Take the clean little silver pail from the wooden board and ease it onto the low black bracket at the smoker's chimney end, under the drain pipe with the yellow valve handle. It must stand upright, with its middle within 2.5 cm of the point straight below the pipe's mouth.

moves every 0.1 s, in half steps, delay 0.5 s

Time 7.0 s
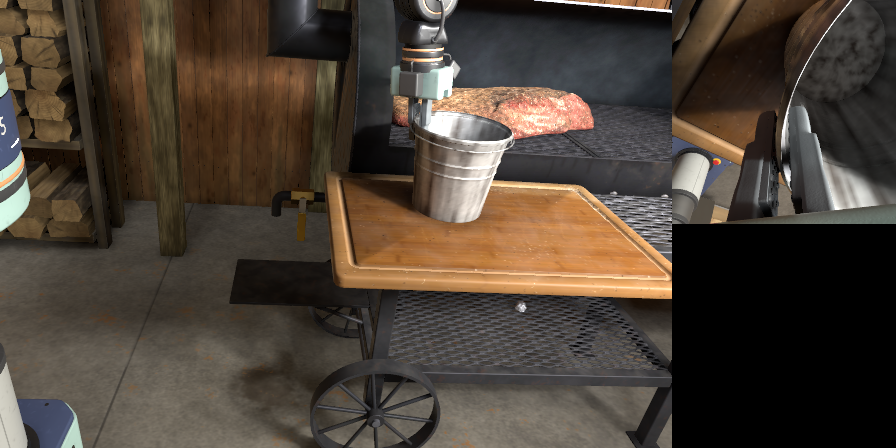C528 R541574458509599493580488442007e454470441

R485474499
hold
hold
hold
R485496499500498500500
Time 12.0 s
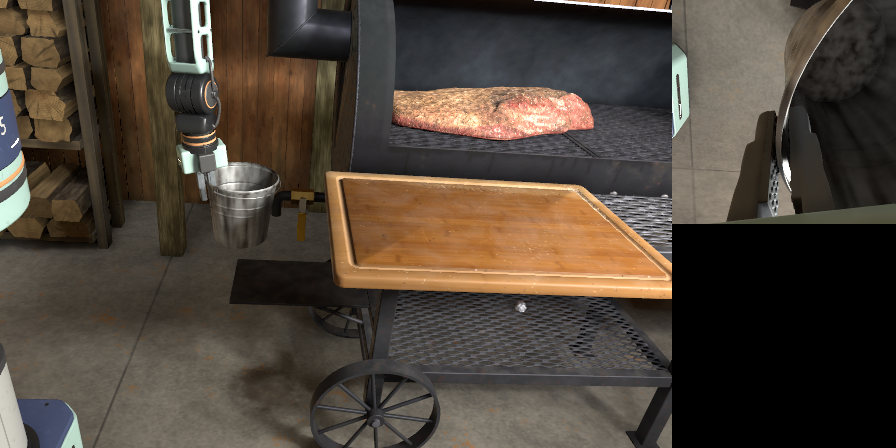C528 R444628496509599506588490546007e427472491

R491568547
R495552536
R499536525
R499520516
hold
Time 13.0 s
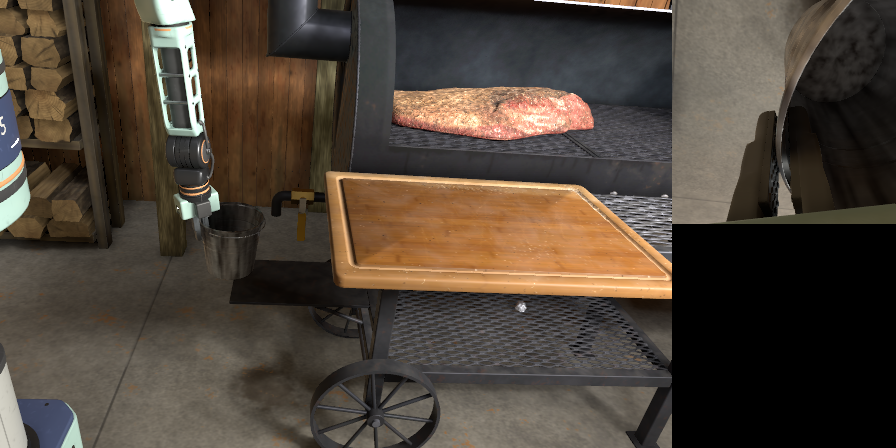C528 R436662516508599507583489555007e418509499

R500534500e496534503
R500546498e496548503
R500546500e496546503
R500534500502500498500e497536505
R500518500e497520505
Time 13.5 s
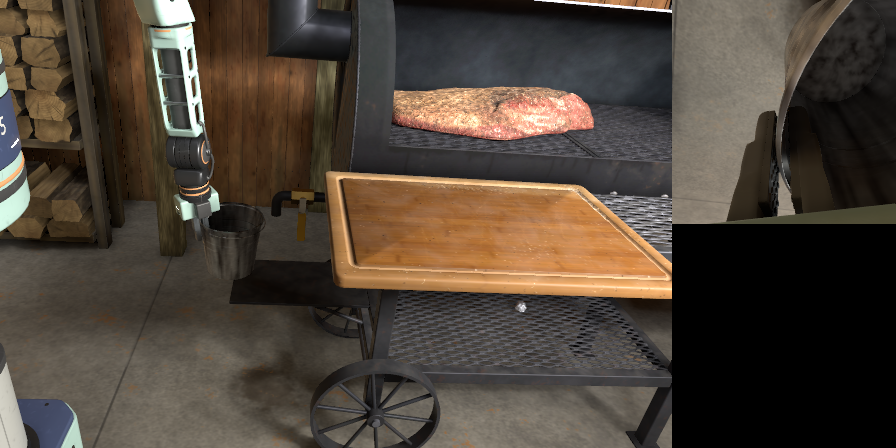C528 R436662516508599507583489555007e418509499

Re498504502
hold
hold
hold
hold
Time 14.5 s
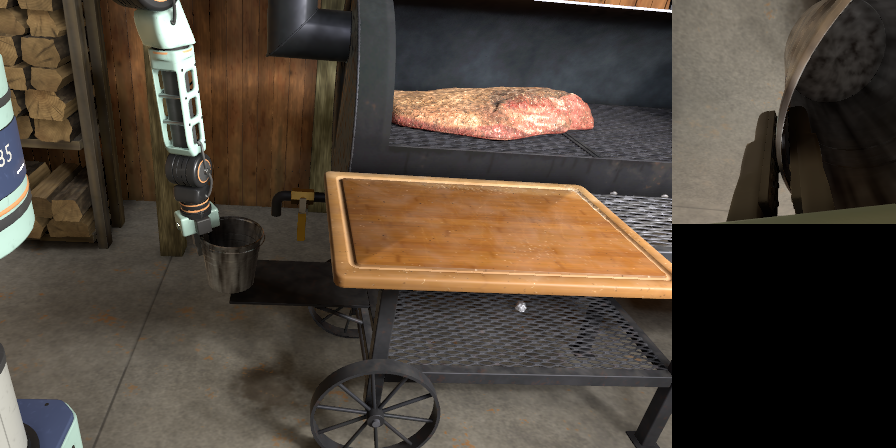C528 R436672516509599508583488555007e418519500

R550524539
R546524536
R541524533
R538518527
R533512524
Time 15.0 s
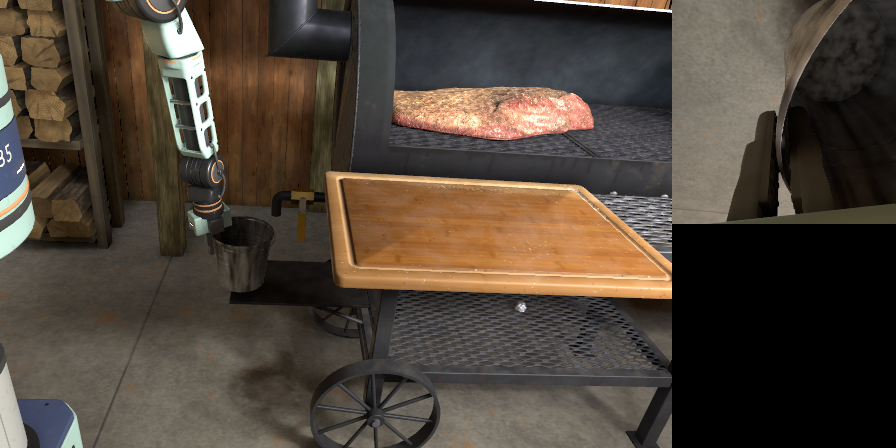C528 R443674521508599507583489555007e421523496

R528506519
R523504516
R518504511
R514502508
hold
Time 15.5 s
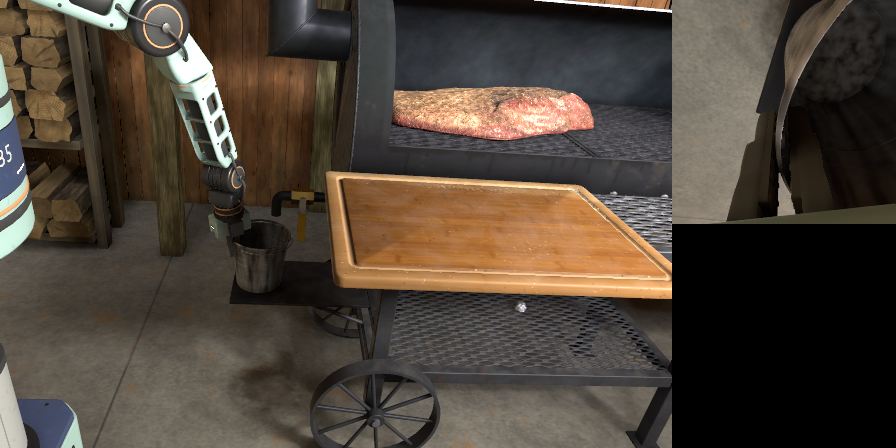C528 R453679529509599507583489555007e423535490

hold
hold
R498504500500500502525
hold
hold
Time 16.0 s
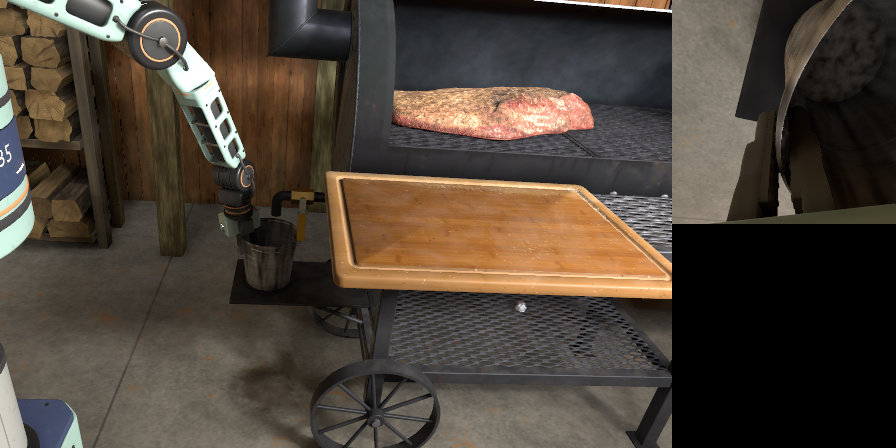C528 R458679532510599507583488555007e422539487

hold
hold
hold
R500496500
R500484498
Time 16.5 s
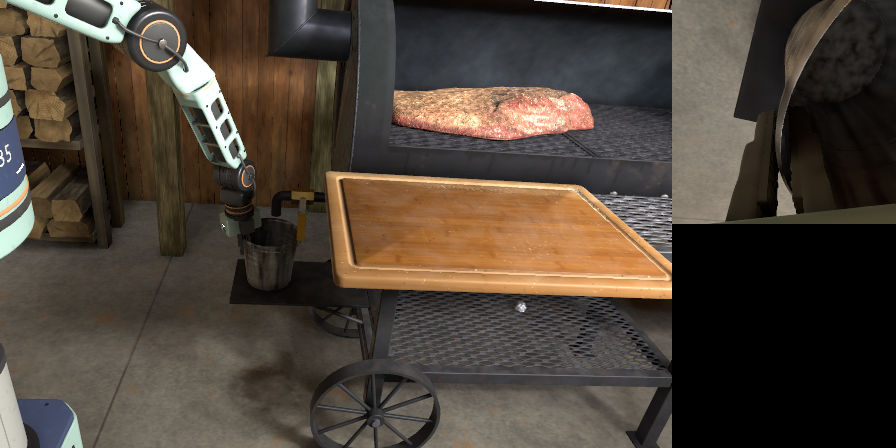C528 R458680532509599507583489555014e422540487

R498468498
R495448497
R491430494
R484412489
R474402481498500500540
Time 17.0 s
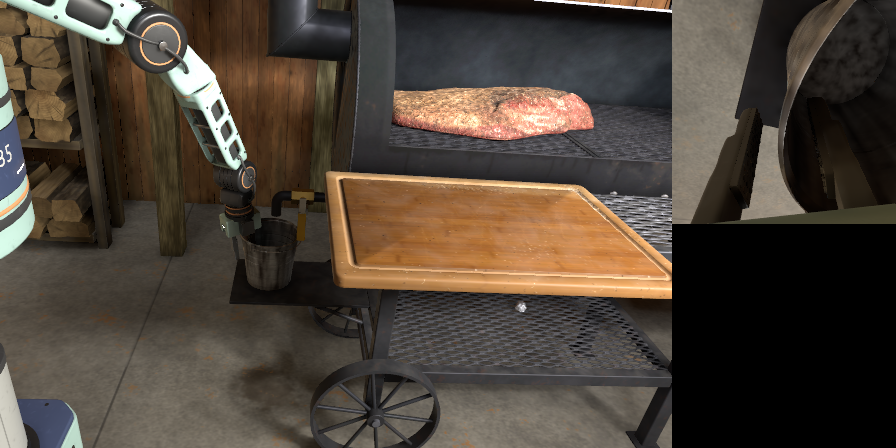C528 R458680532509599507583489555032e423541486

R448412465498500500540
R425434449498500500540
R411460442500500502540
R416474443500500500540
R432484452500500500539
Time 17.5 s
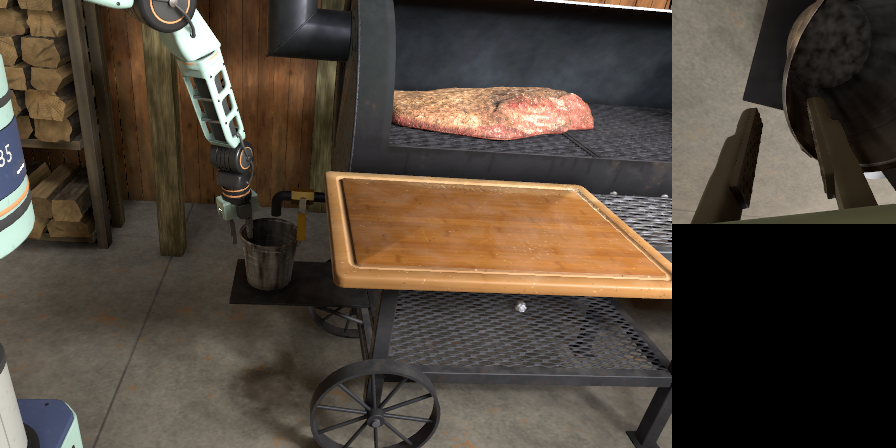C528 R456666531509599507583489555032e426525491

R448490465
R470494479
hold
hold
hold
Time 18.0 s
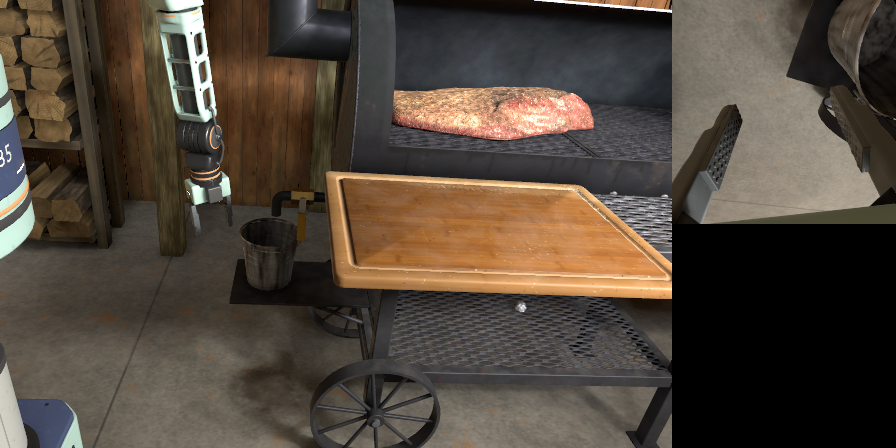C528 R440654520509599507583489555072e421503499

hold
hold
hold
hold
hold
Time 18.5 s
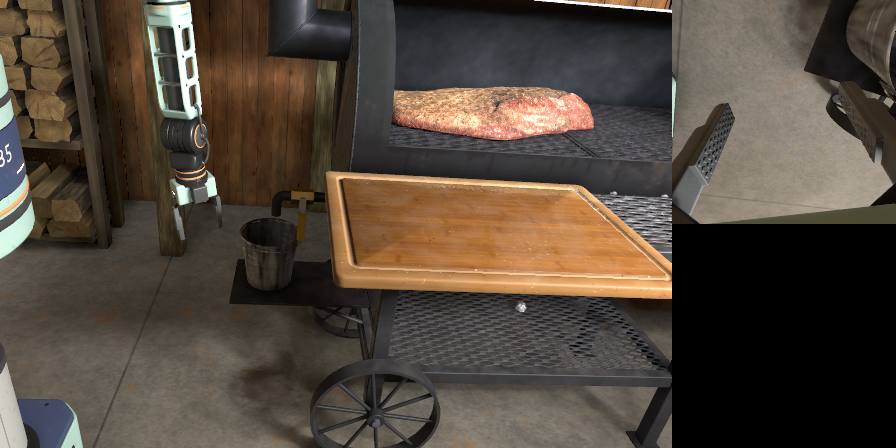C528 R435653516509599507583489555080e417500502

hold
hold
hold
hold
hold
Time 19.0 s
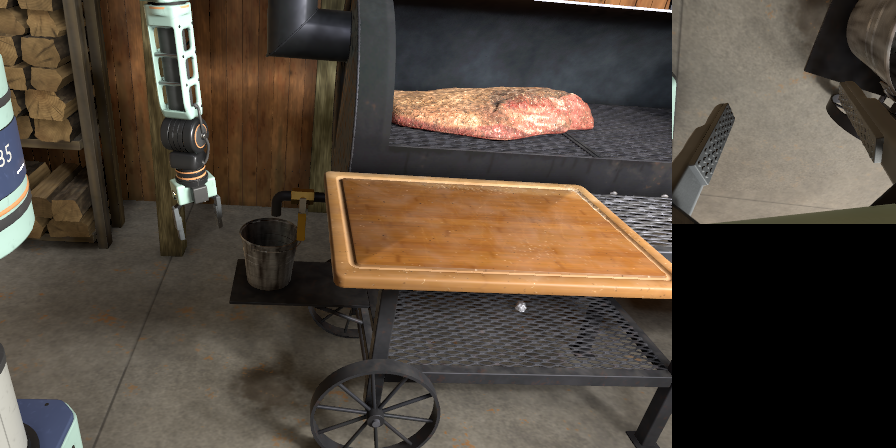C528 R435653516509599507583489555080e417500502

hold
hold
hold
hold
hold
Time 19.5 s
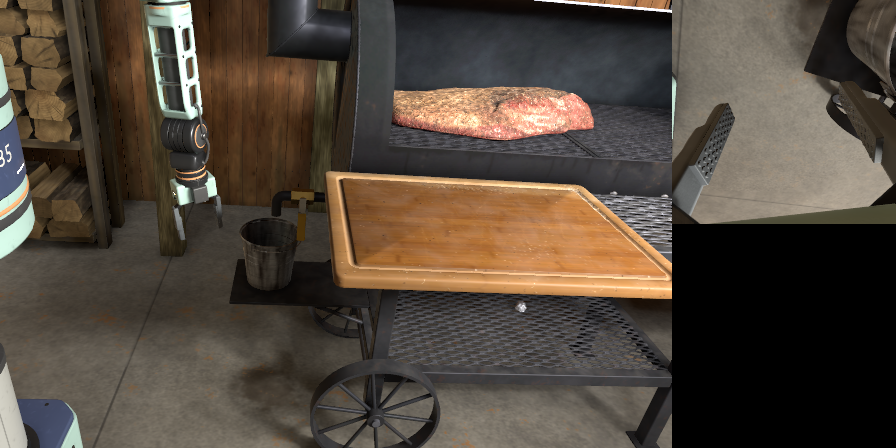C528 R435653516509599507583489555080e417500502

hold
hold
hold
hold
hold
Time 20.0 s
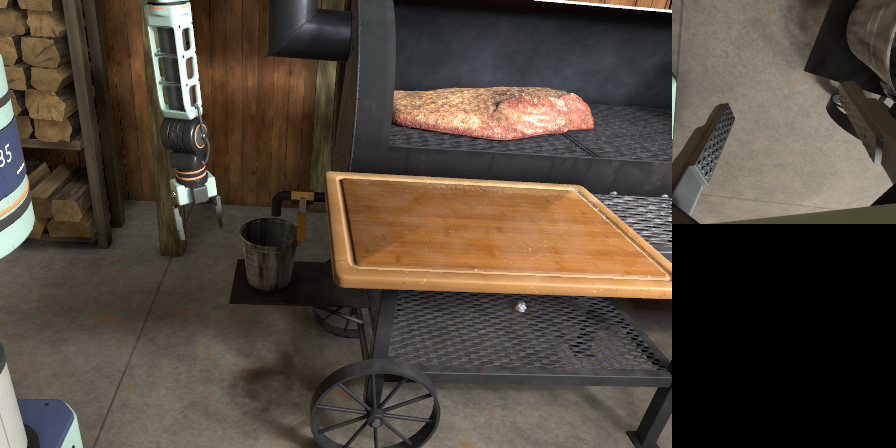C528 R435653516509599507583489555080e417500502

done
